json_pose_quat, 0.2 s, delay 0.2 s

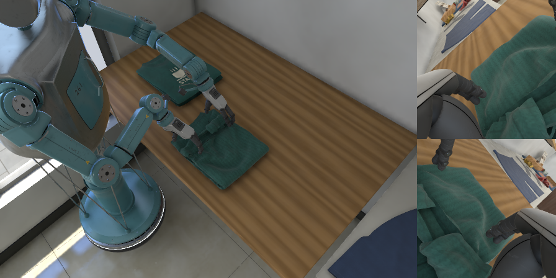R 441 -58 875, 3 -2 -100, 89 -45 3, 96, tips 15 -12 123, 21 104 125, 4 106 126. L 560 71 875, 3 -2 -100, -80 60 -3, 96, tips 15 12 123, 21 -106 124, 4 -106 126. Base. Camera 579 -783 1888, -5 59 -80, 100 0 -6
{"right": {"position": [0.441, -0.058, 0.875], "rotation": [0.015, 0.852, 0.523, 0.008], "gripper": 0.096, "thumb": [0.015, -0.012, 0.123], "index": [0.021, 0.104, 0.125], "middle": [0.004, 0.106, 0.126]}, "left": {"position": [0.560, 0.071, 0.875], "rotation": [0.007, -0.446, 0.895, -0.015], "gripper": 0.096, "thumb": [0.015, 0.012, 0.123], "index": [0.021, -0.106, 0.124], "middle": [0.004, -0.106, 0.126]}, "base": [0.000, 0.000, 0.000]}

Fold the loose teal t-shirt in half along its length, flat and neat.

{"right": {"position": [0.443, -0.065, 0.870], "rotation": [-0.002, 0.852, 0.523, -0.001], "index": [0.021, 0.106, 0.125], "middle": [0.004, 0.107, 0.126]}, "left": {"position": [0.560, 0.066, 0.869], "rotation": [-0.002, -0.447, 0.895, 0.002], "index": [0.021, -0.105, 0.124]}}
